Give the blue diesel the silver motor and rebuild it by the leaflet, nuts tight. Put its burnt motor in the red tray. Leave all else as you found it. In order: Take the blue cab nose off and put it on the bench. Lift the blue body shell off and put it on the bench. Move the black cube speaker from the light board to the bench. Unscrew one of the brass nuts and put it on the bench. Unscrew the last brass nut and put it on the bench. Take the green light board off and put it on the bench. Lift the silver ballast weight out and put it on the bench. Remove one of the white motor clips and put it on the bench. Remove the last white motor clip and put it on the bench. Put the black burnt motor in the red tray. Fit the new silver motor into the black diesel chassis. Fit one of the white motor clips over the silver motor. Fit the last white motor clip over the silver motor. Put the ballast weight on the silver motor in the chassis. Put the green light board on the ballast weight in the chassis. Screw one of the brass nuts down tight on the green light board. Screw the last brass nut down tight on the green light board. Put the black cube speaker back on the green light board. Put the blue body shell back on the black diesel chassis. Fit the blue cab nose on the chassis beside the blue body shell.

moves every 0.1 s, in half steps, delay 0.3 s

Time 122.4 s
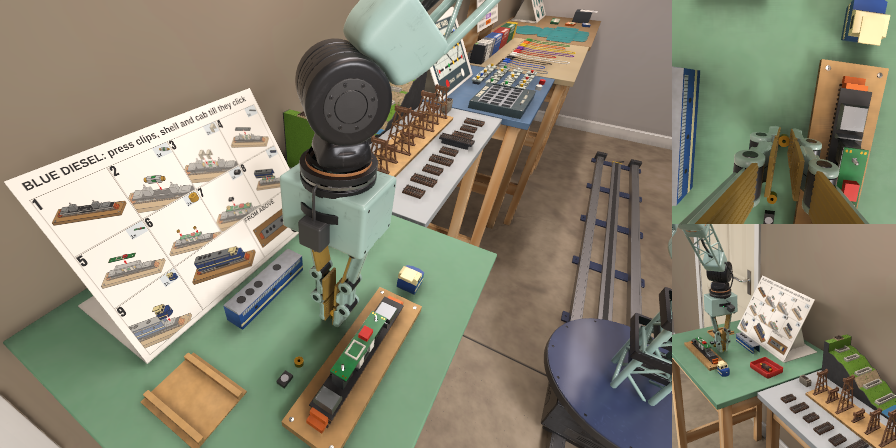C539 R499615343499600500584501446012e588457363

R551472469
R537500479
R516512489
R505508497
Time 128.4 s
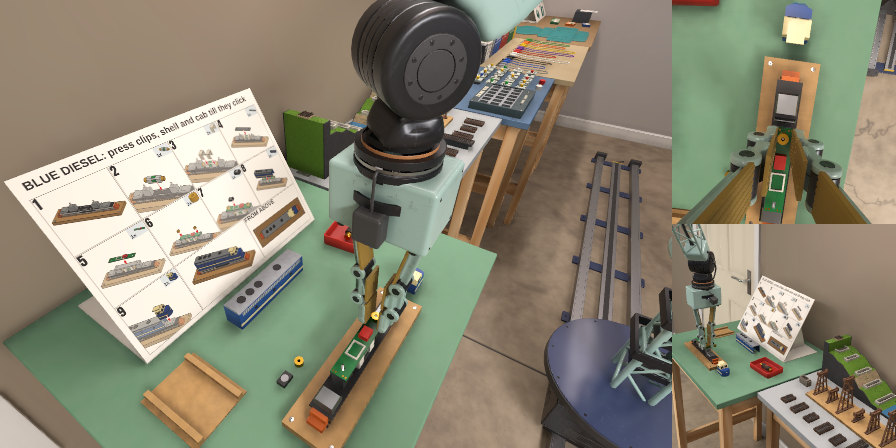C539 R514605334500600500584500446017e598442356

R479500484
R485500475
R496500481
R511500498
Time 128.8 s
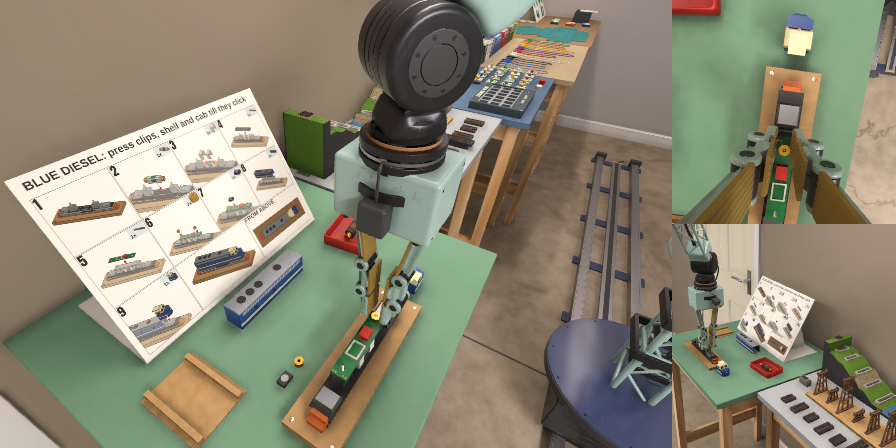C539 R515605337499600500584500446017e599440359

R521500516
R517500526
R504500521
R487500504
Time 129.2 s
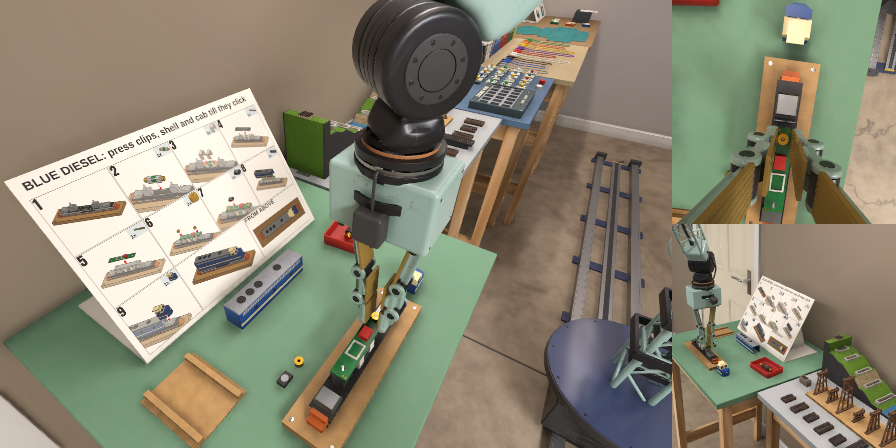C539 R514605334500600500584501446017e598441356

R479500482
R483500472
R496500479
R513500498
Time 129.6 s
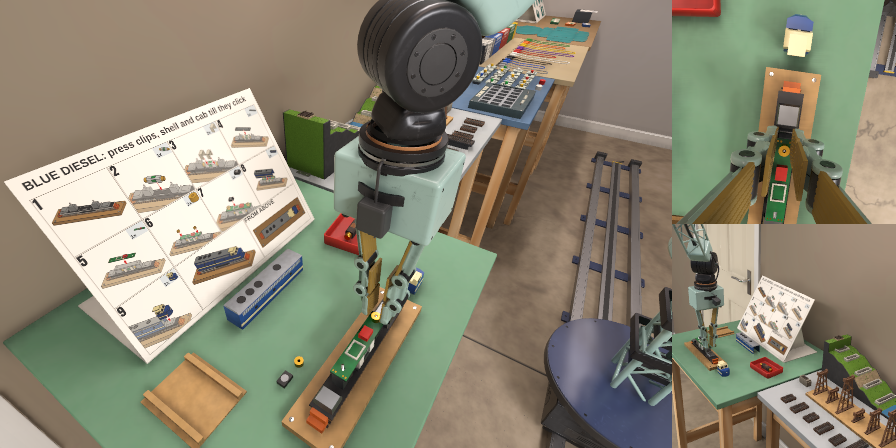C539 R515605337500600500584500446017e598440359

R521500518
R517500528
R504500519
R487500502
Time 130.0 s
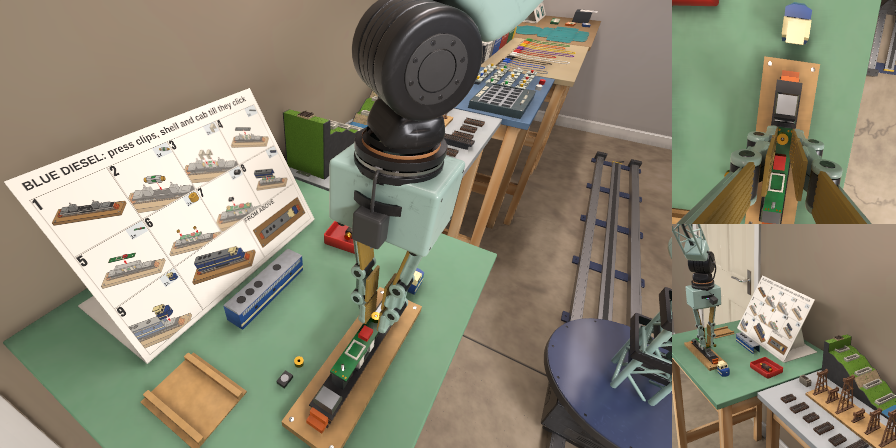C539 R514605334500600500584501446017e598441356

R479500482
R483500474
R496500481
R513500498
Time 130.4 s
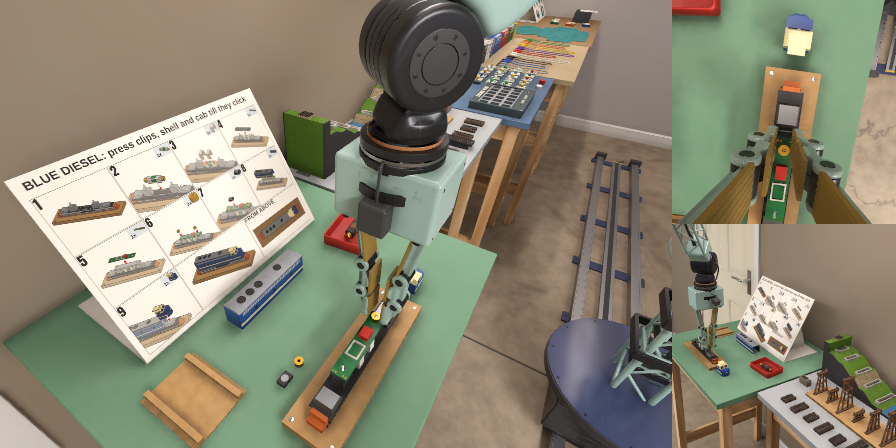C539 R515605336500600500584500446017e599440359

R521500516
R517500526
R504500521
R487500502
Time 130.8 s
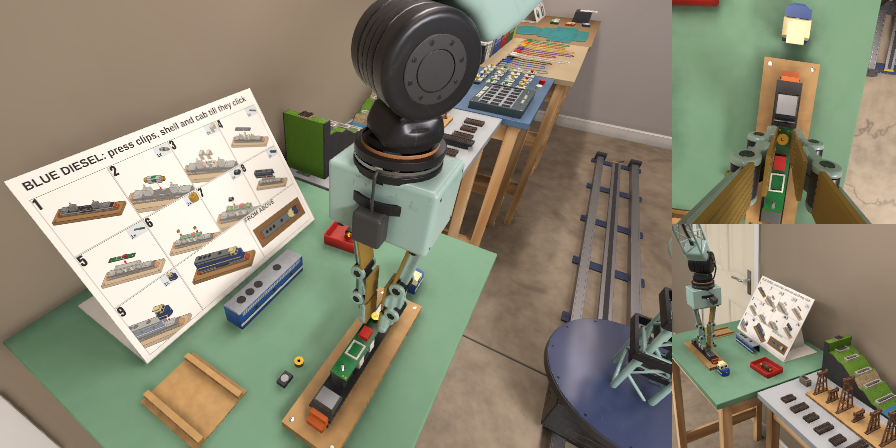C539 R514605333500600500584500446017e598442356

R479500482
R483500474
R496500481
R511500498
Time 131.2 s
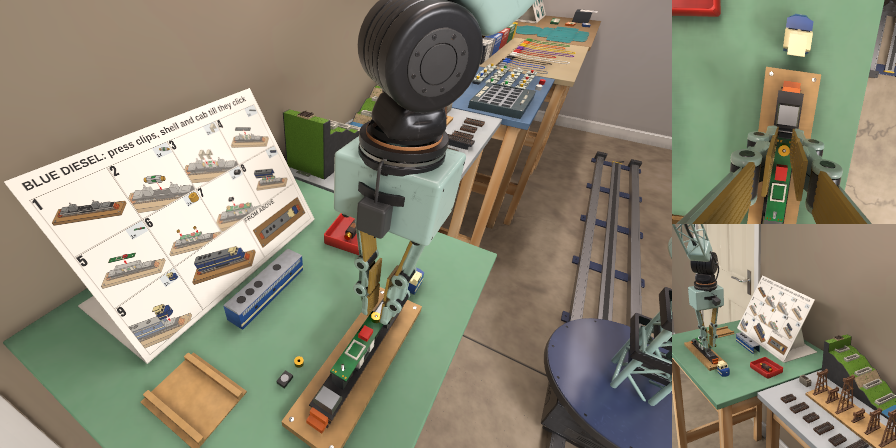C539 R515605337500600500584500446017e599440359

R521500516
R517500526
R504500521
R487500504
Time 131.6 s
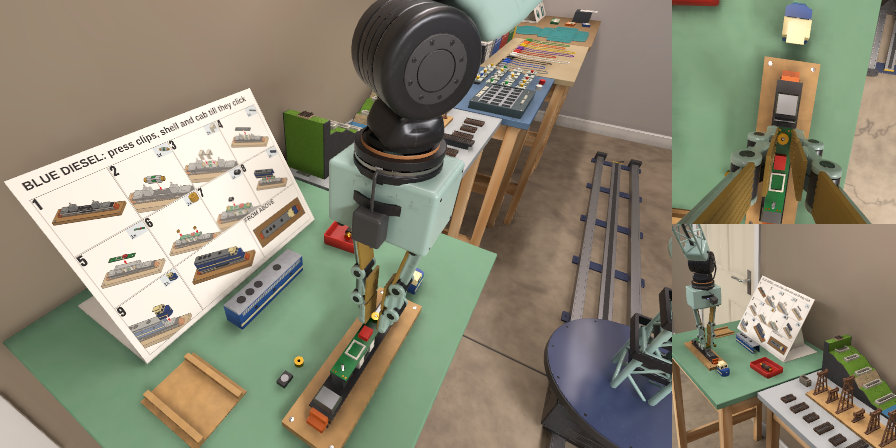C539 R514605334500600500584500446017e598441356

R479500482
R480500476
R486500487
hold
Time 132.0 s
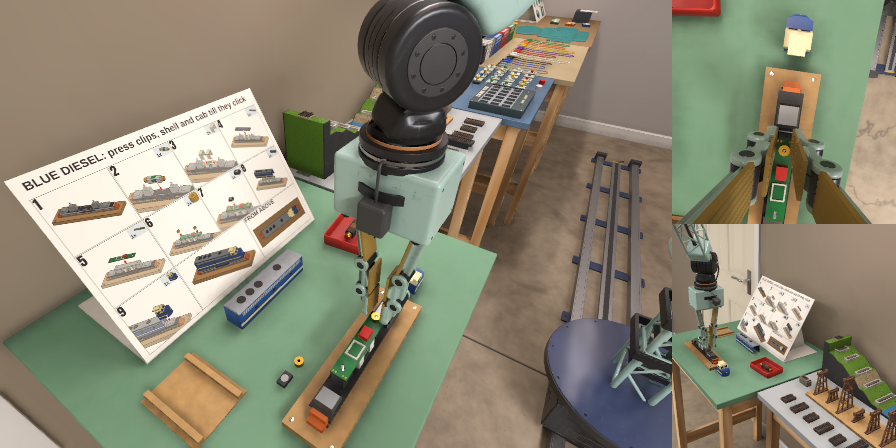C539 R515605336500600500584500446017e599440359

hold
R503500496
R509500496
R519500508
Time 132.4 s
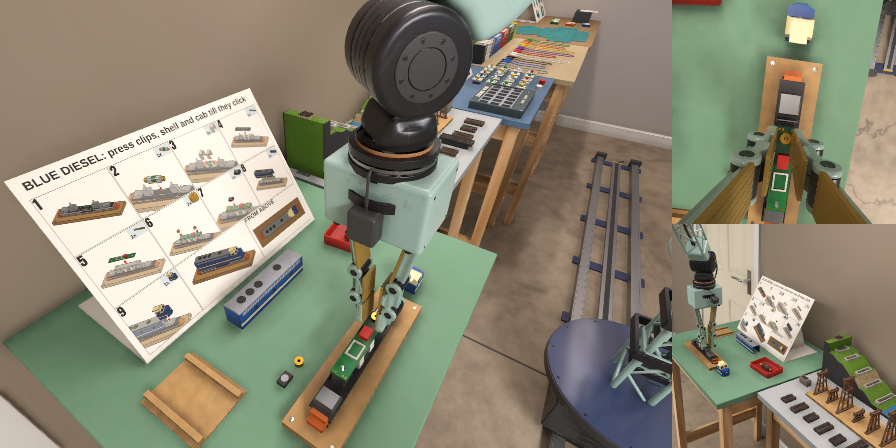C539 R513605334501600500584500446017e597443357

R520500524
R512500525
R495500513
R482500490
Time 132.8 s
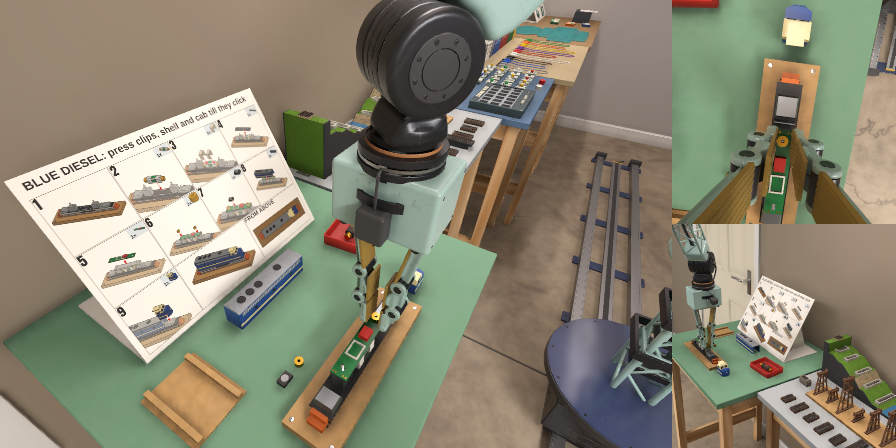C539 R515605335499600500584501446017e599441357

R478500475
R490500476
R504500489
R517500509
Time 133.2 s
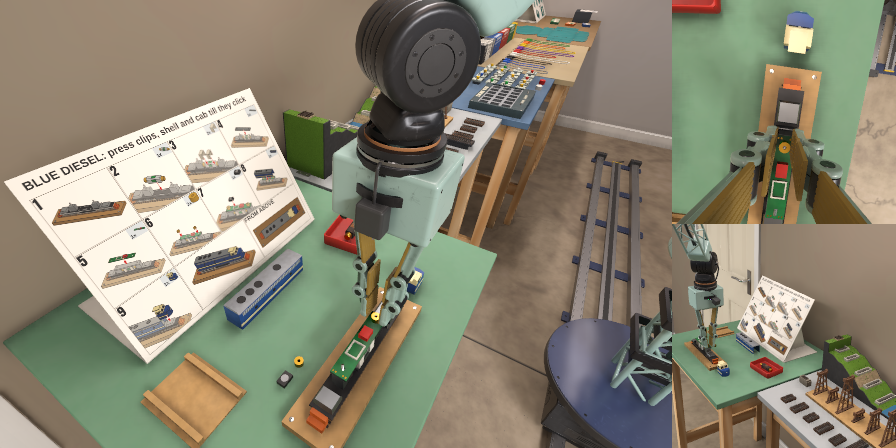C539 R514605335500600500584500446017e598440358

R520500524
R510500522
R495500513
R481500492
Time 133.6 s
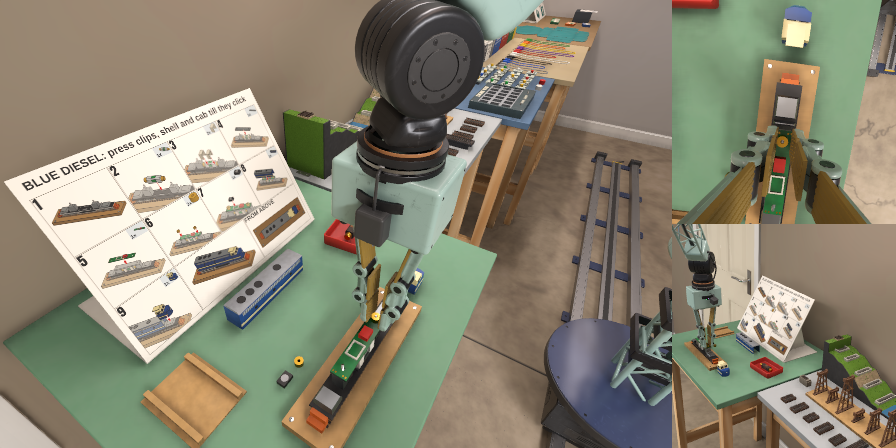C539 R514605334500600500584501446016e598441357

R480500476
R489500475
R504502489
R519500508
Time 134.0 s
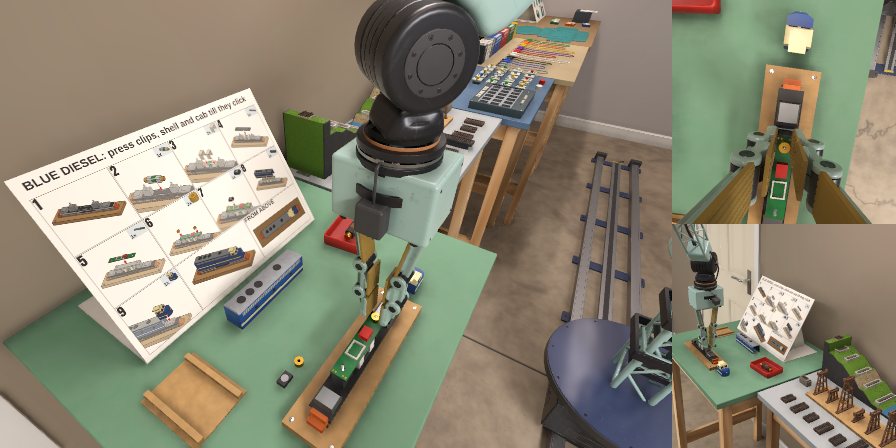C539 R514605335500600500584500446017e598441358

R520500524
R512500525
R497500516
R488500500
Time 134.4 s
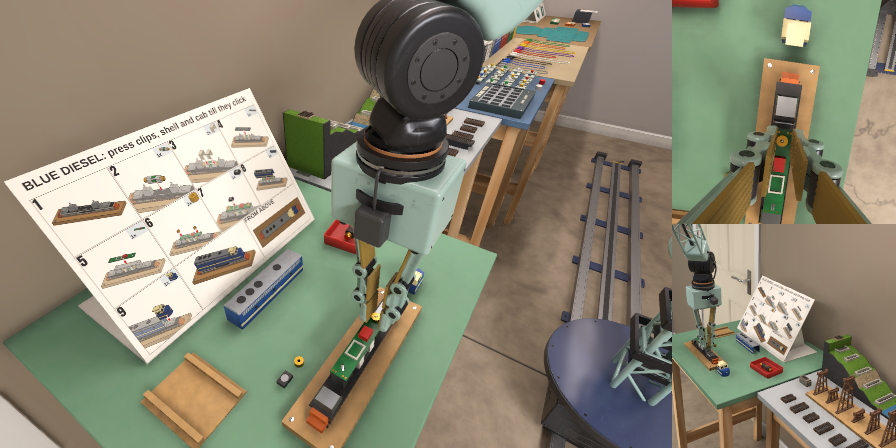C539 R515606334499600500584501446017e598441357

R487500491
R494500491
R499502494
R501502496
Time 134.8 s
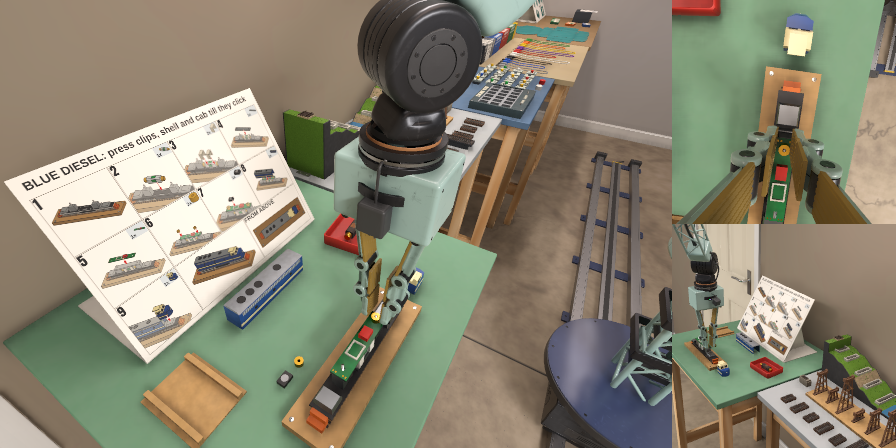C539 R515605337500600500584500446017e599440359

hold
hold
R502500500500500500491
hold
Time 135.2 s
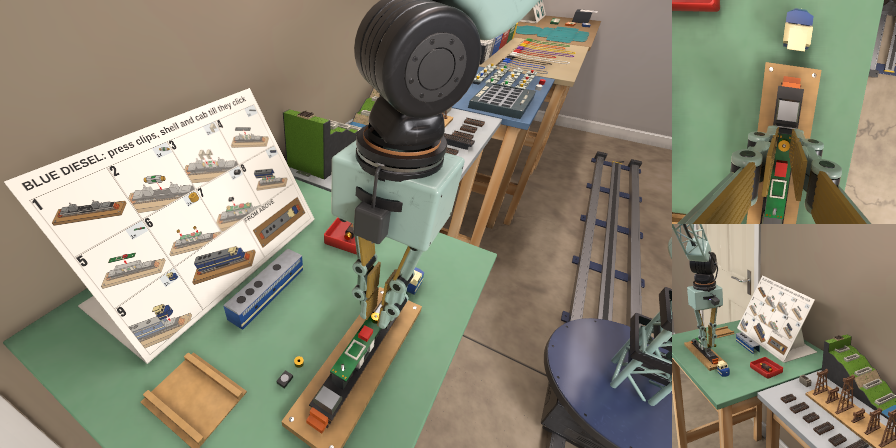C539 R514606335500600500584500446016e598441358

R500500500
hold
hold
hold
hold
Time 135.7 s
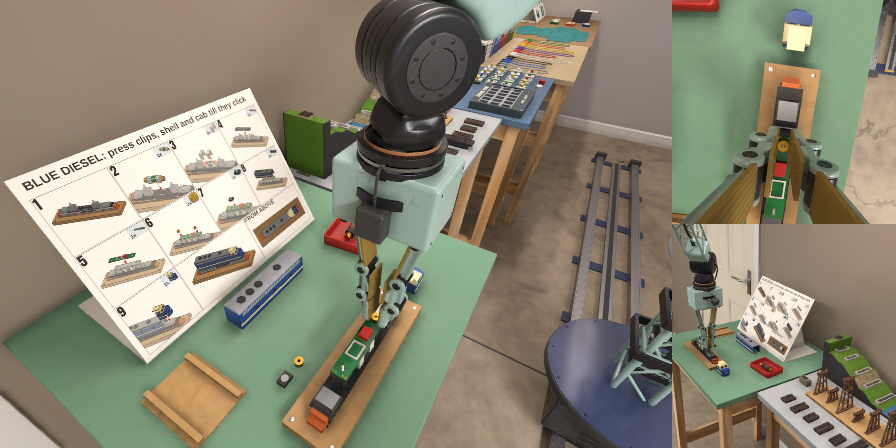C539 R515606335500600500584500446012e598441358

hold
R500500498500530500500
R502500498500562500500
R503500496500574500500
R503500496500574500500
R501500496498574500500
R501500496498570500500
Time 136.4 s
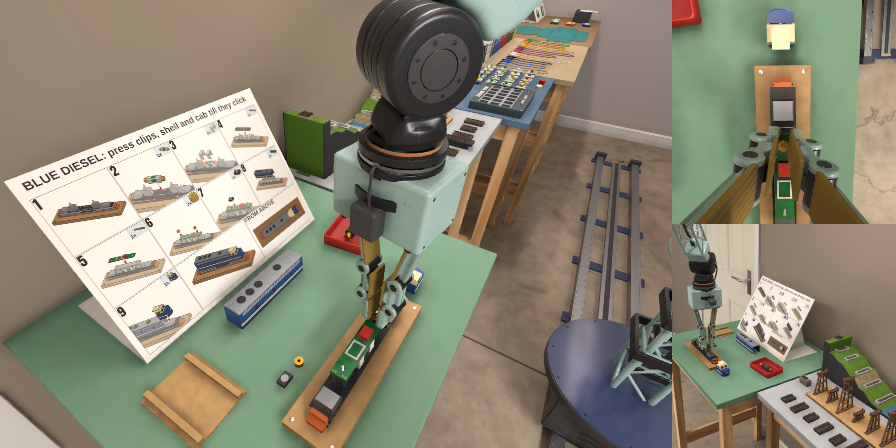C539 R515606335500600500570501428012e598441357

R500500498498544500500
R502500500500516500500
hold
hold
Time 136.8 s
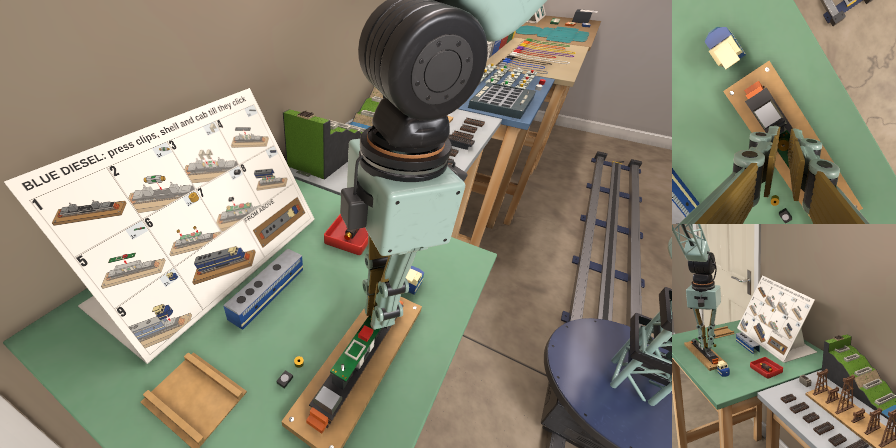C539 R515606334500600500523500403013e599441357

R502500500500500498510
R502500500500500498506
hold
hold
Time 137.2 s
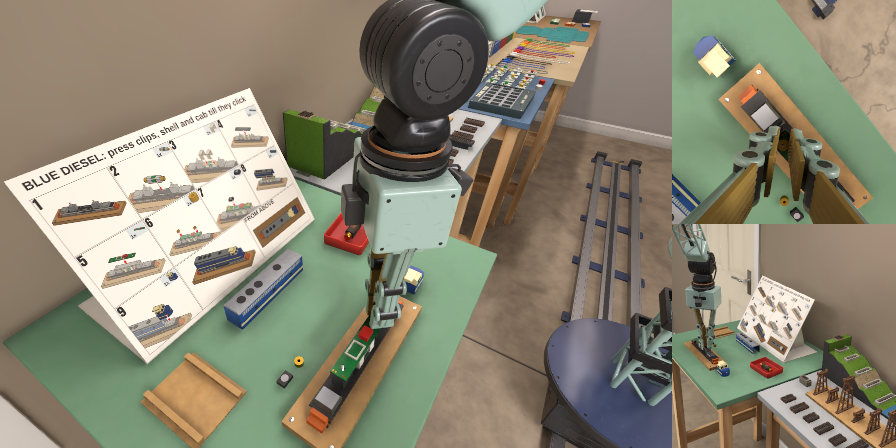C539 R515606334499600500516500401013e599440357

hold
hold
R498496500
R498476498
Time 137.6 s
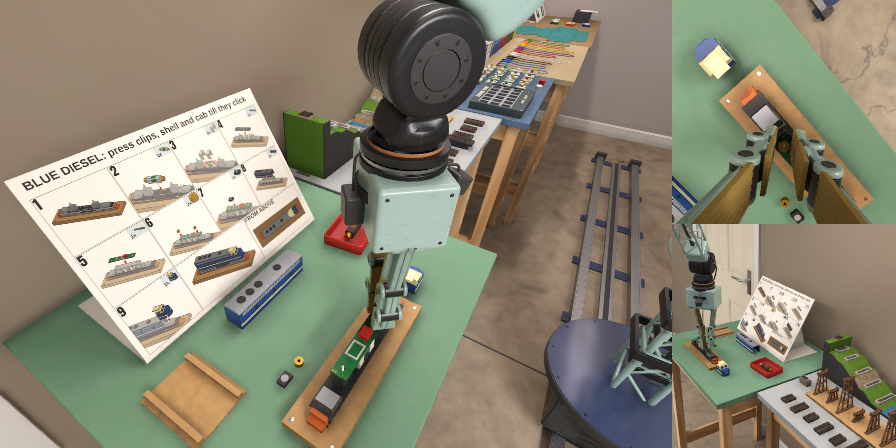C539 R515606335500600500515500401019e599441357

R491458496500492502505
R460466488500466502500
R427492478500440500500
R408524472500428498500
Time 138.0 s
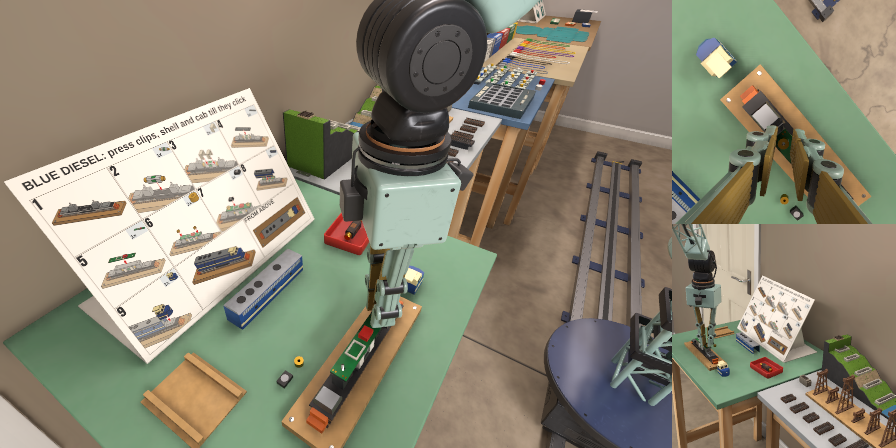C539 R515603334500600500516500401019e599440357

R408540470500428500500
R416556473500432502500
R425566477499440504500
R448562484499458504500
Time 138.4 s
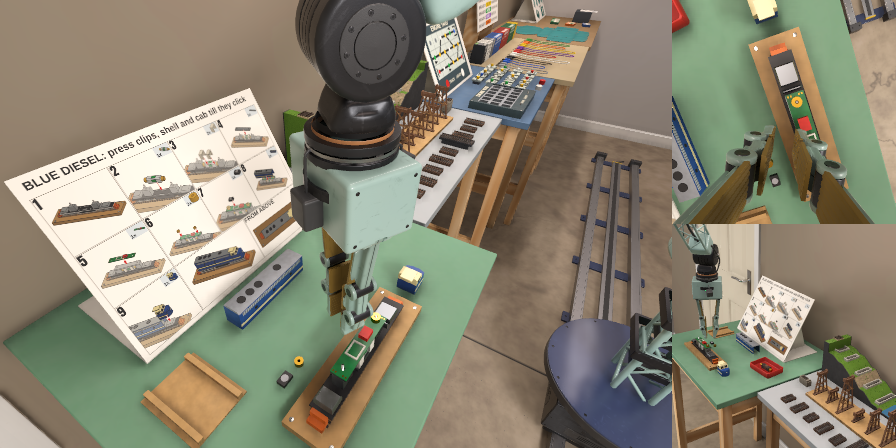C539 R500602330501600500556500417024e595448356

R471552492499478506500
R488530498
R496512499499498506500
hold
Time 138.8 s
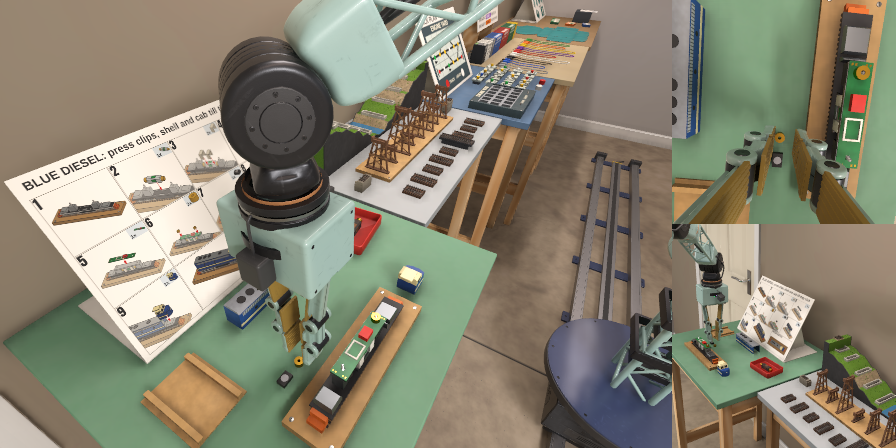C539 R487613326503600501582498442024e585472353

hold
R500516500
R498528500
R498528500
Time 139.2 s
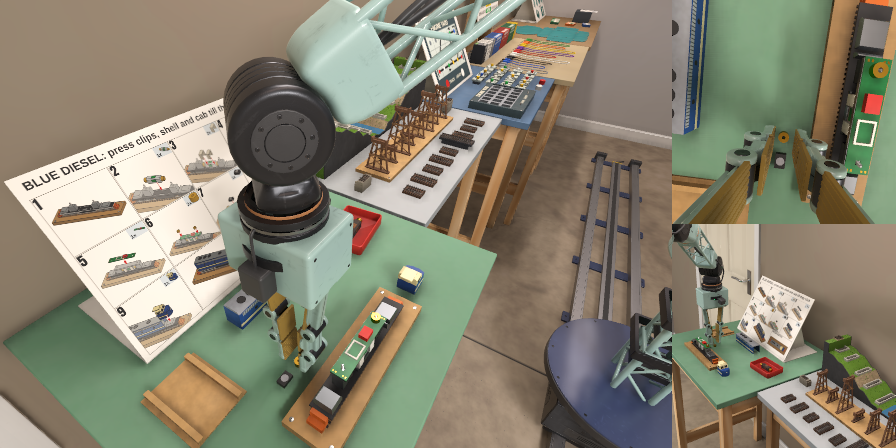C539 R486617325500600501584500445024e585474352

R500512500
R500502500
hold
hold
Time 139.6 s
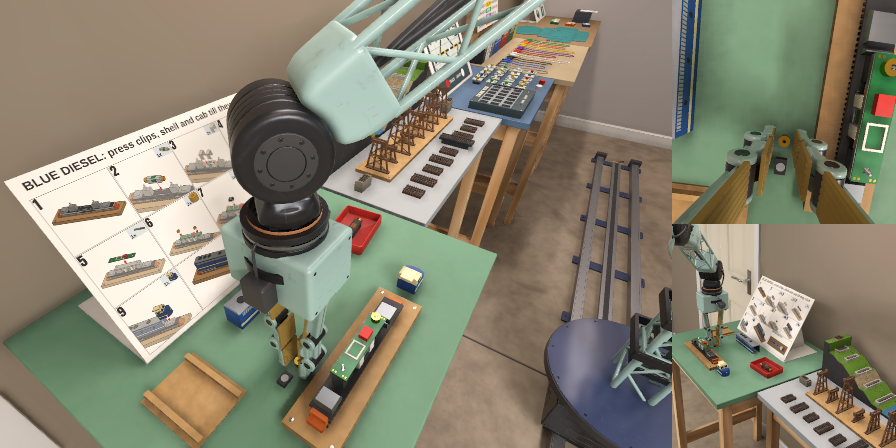C539 R485621325500600501584500445024e584476352

R500500500498500500483
hold
R500500500500500500500
hold
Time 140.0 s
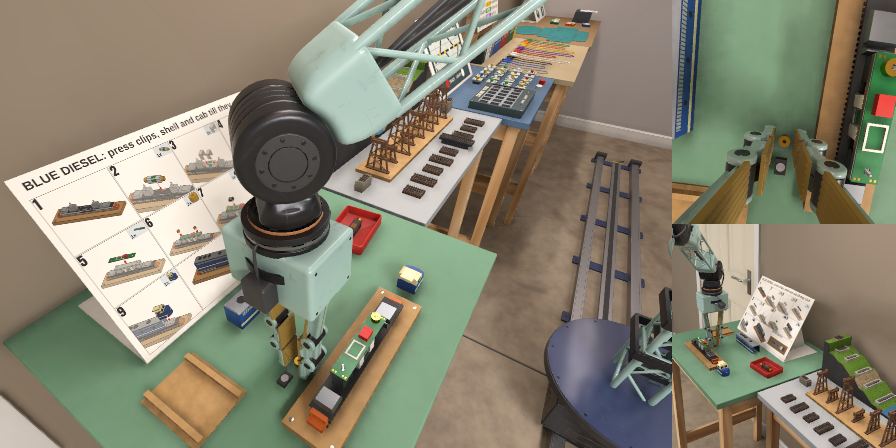C539 R485621325500600500584501445024e584477352

hold
hold
hold
hold
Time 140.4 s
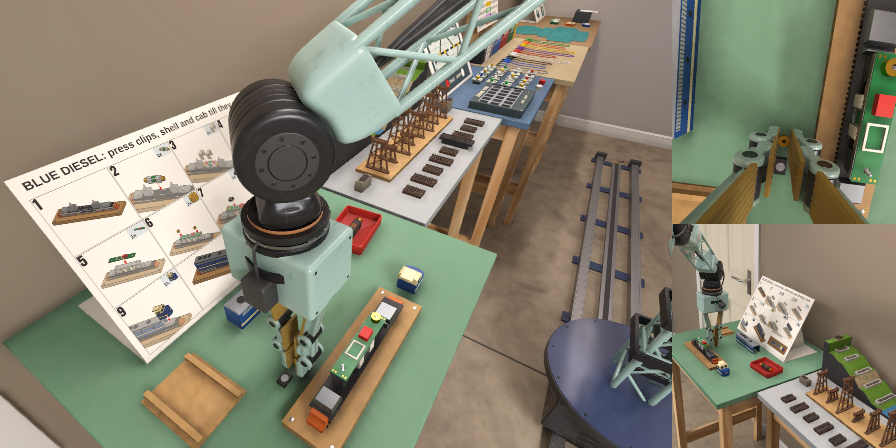C539 R485621325500600500584500445013e584476352

R504478499
R511456494
R525430485
R538424473
R552426465
R558440462
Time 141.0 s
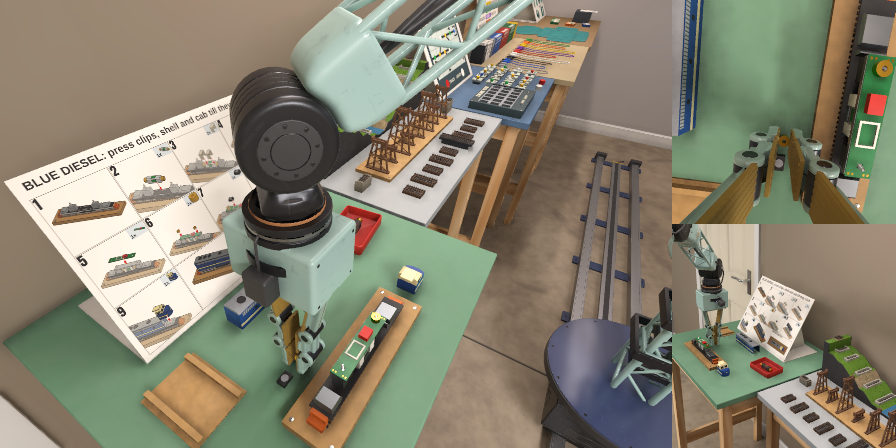C539 R486617325499600500584501445012e585472352

R549474469
R535502476
R516512489
hold
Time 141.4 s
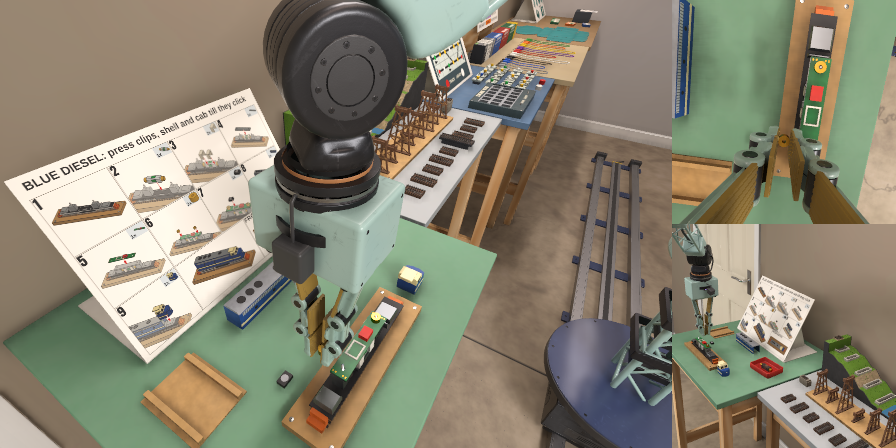C539 R497602318498600500584502445012e593454349

R500500500
hold
hold
hold
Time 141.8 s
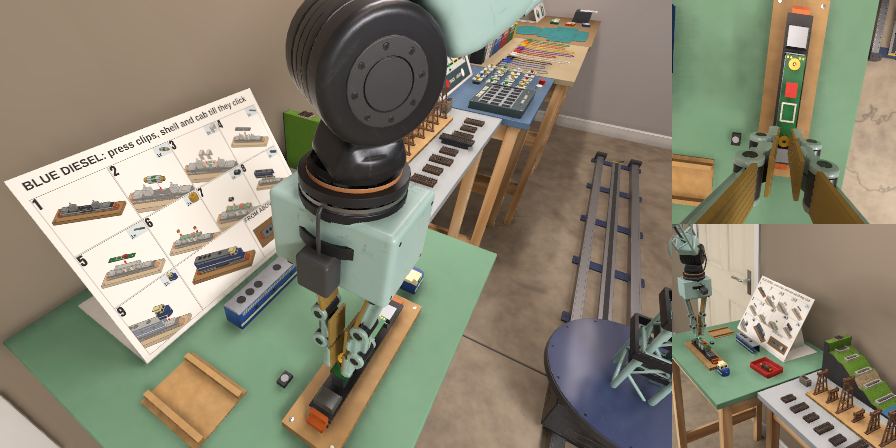C539 R501602315500600500584501445012e595453346

R500510500
R500522500
R500522500
R500510500
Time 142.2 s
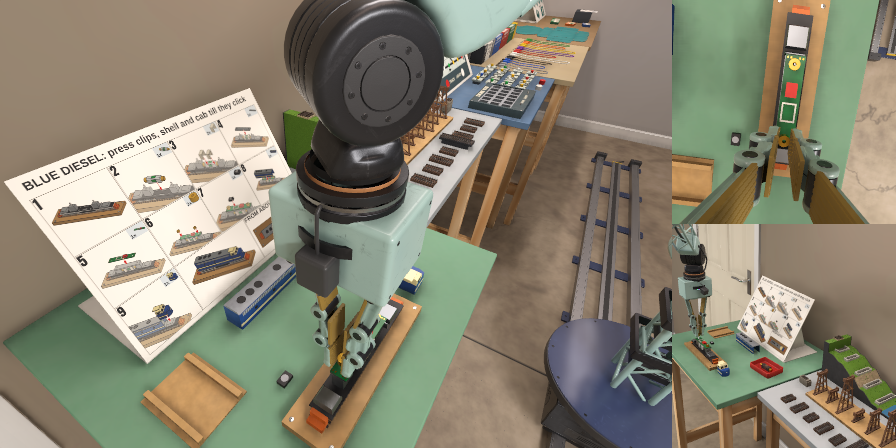C539 R501602315500600500584500445012e595453347

hold
hold
R500502500500498500510
R500502500500498500503
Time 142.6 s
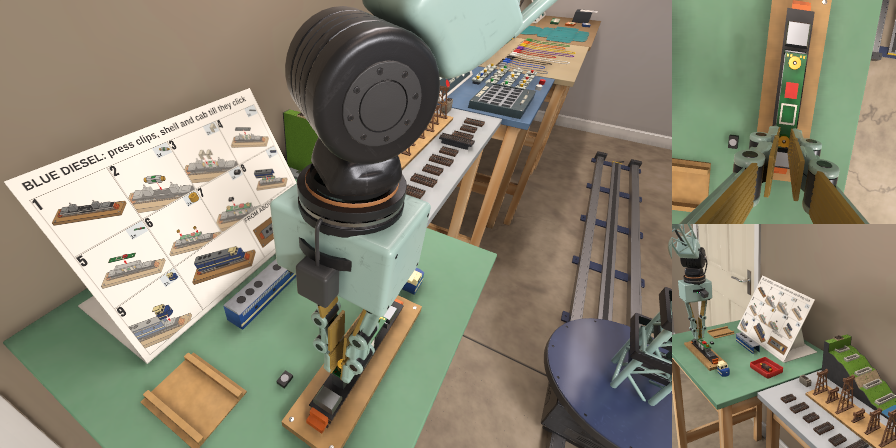C539 R501606315500600500584500445012e594455346

R505502505500500500500
R516498513
R515494517
R505494517
R495498507
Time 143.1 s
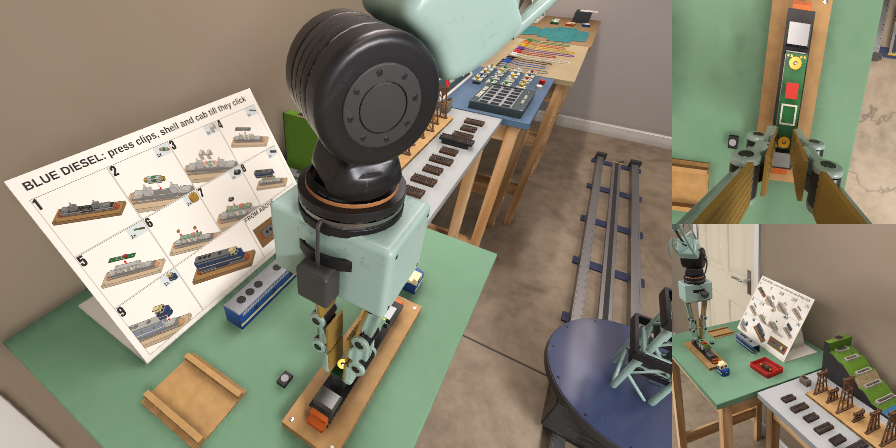C539 R501606315500600500584500446018e594455346

R480498486
R481498472
R491500474
R510500500
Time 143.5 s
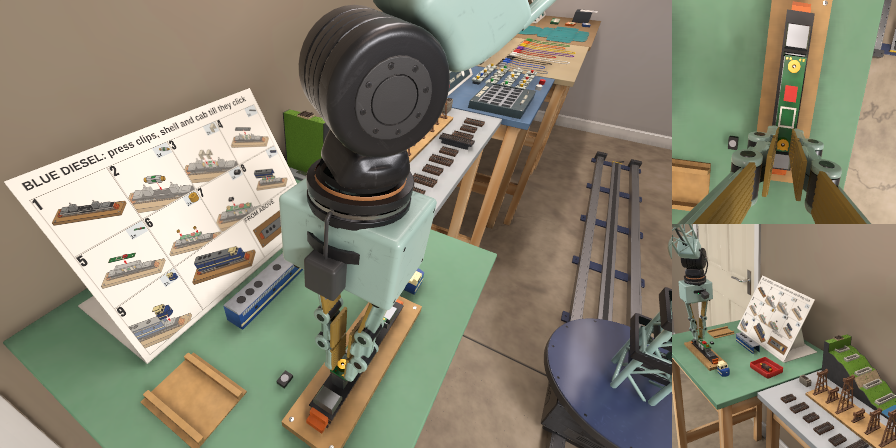C539 R502605316499600499584500446016e595453347

R525500527
R524500535
R506498524
R486500499
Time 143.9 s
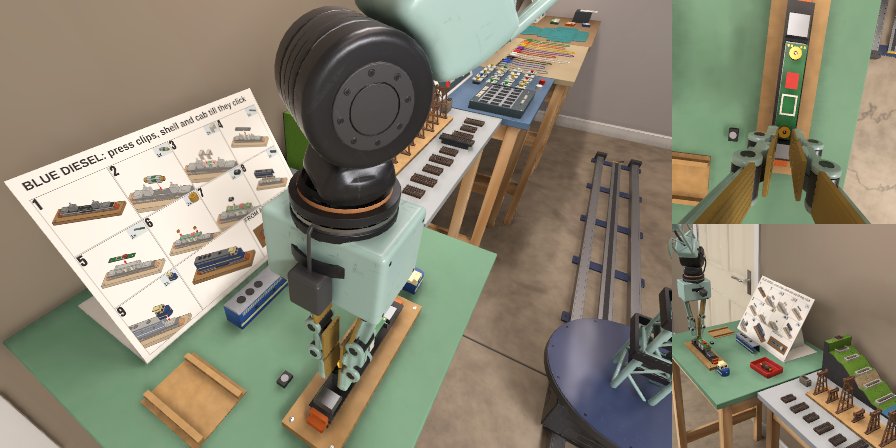C539 R500605312500600500584500445016e594456345

R472502474
R476502465
R493502474
R512502500
